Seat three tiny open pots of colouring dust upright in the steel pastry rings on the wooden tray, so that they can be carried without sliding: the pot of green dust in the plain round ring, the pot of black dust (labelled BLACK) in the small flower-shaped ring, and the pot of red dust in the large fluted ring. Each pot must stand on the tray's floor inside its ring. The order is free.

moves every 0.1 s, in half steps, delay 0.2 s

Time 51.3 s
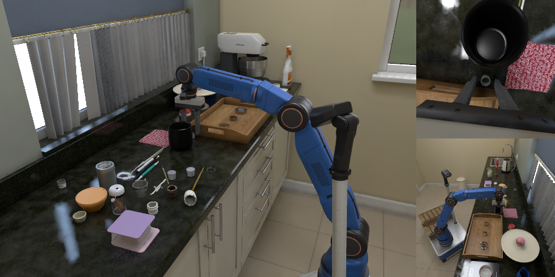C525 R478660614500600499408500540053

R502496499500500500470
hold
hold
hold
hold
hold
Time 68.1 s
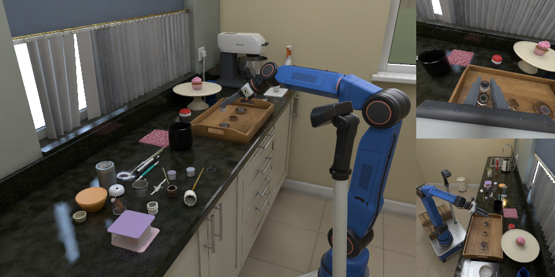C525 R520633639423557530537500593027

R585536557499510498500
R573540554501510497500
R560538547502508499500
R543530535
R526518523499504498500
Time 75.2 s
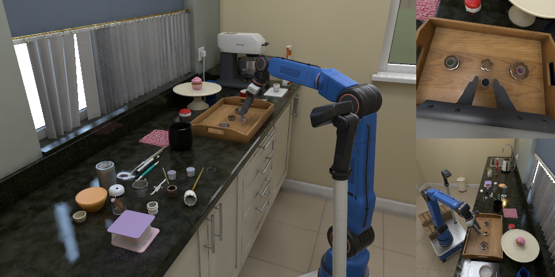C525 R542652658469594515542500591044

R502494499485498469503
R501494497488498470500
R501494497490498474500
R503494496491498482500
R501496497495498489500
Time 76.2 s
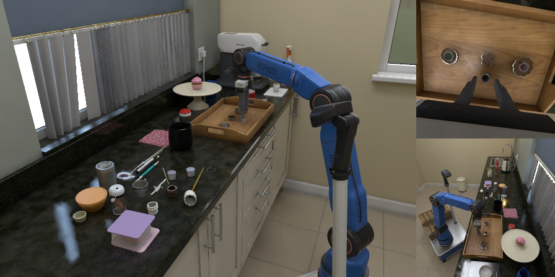C525 R543652658500600500541500591051

R499510498
R497522499
R497524499
R499520498
R501510497
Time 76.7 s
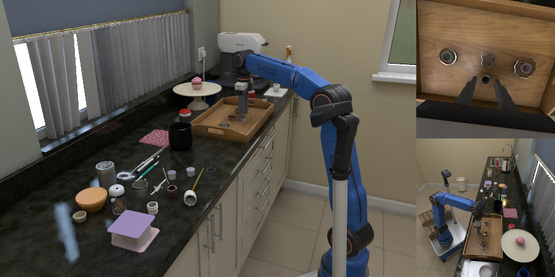C525 R542656658500600500541500591051

R501502497
hold
R499496498500500500472
hold
hold
hold
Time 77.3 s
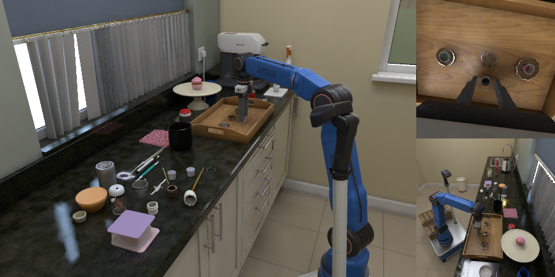C525 R542658658500600500541500591051

hold
hold
hold
hold
hold
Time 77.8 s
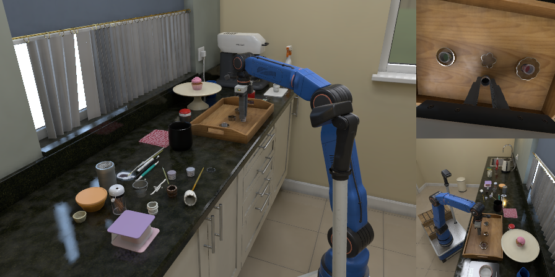C525 R542658658500600500541500591027

hold
R502496499
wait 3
R501484497
R499472498
R496464500
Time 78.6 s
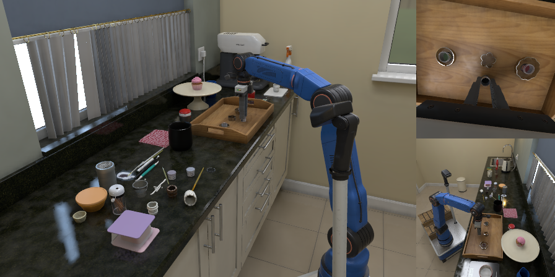C525 R542657658500600500541500591027

R490466503
R481478507508500503500
R469492510514500506500
R463496511519500507500
R462498514520500508500
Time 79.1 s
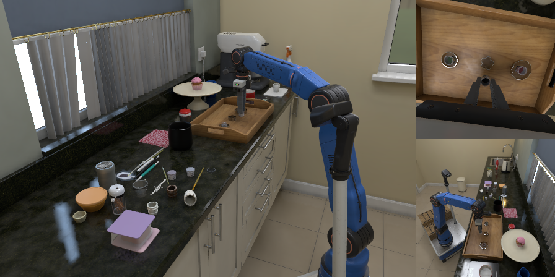C525 R538651660498600505541496591027

R466498512520500508500
R469498510517500507500
R477500507513500505500
R485500505509500505500
R494502501
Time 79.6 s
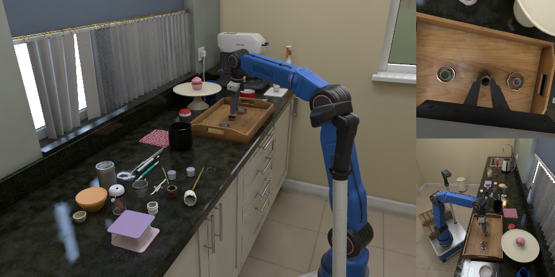C525 R529652664493598520541484590027

R499506498
R503504492
R506500488
R505496487
R504498489
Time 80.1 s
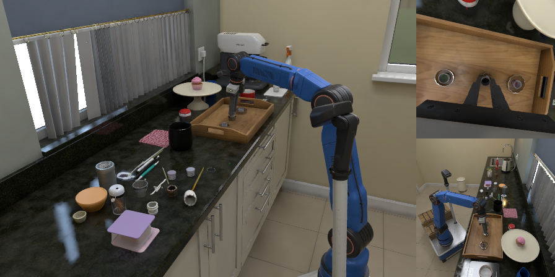C525 R529653663491597522542483589027

R503498492
R502498495
R501502497
R500506500499500498500
R500506500488500494500
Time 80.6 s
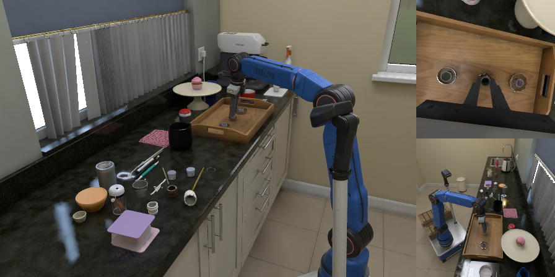C525 R529654661491597522542484589027

R498504501476500492500
R498508505470500488500
R500508504472500487500
R500508500483500493500
R499504498
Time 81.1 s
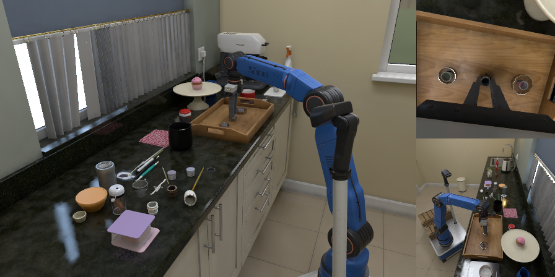C525 R529657663499600503541498591027

R501500497
hold
hold
hold
R502498499500500500515
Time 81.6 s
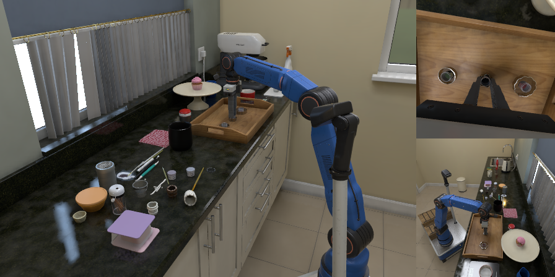C525 R529658662500600501541500591027

hold
hold
hold
hold
hold
R499488498
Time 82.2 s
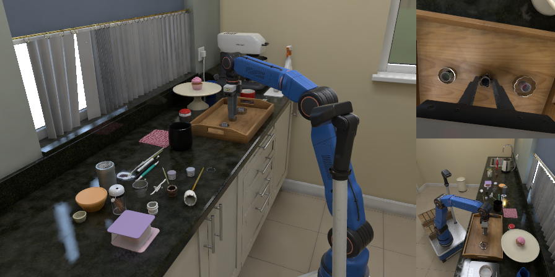C525 R529658663500600500541500591042

R499472498
R504456494
R510442489
R522436476
R535438461
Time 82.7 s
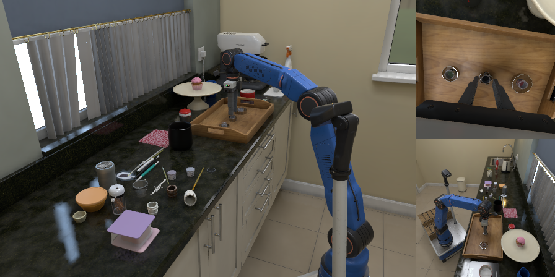C525 R529650662500600501541500591042

R542444453
R538454455
R530466466
R522476476
R513484485
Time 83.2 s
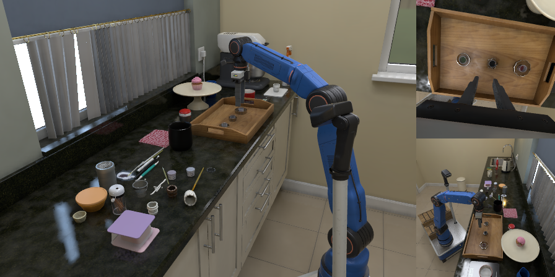C525 R539637651500600501541499591042

hold
hold
R501496497
hold
hold
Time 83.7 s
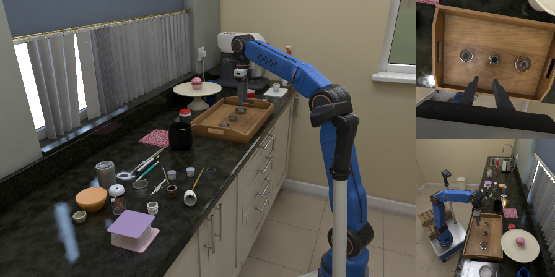C525 R540636650500600500541500591042

hold
hold
hold
hold
hold
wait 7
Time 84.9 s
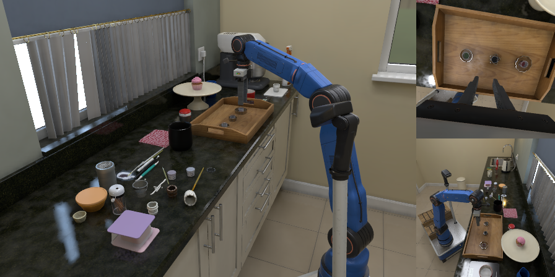C525 R540636650500600500541500591042

hold
hold
hold
hold
hold
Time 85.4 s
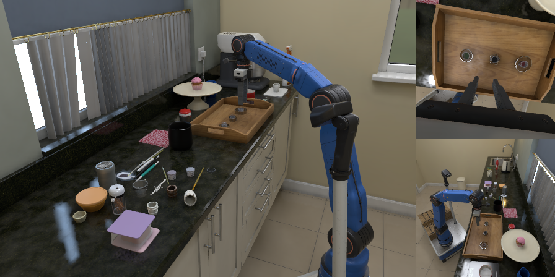C525 R540636650500600500541500591042

done
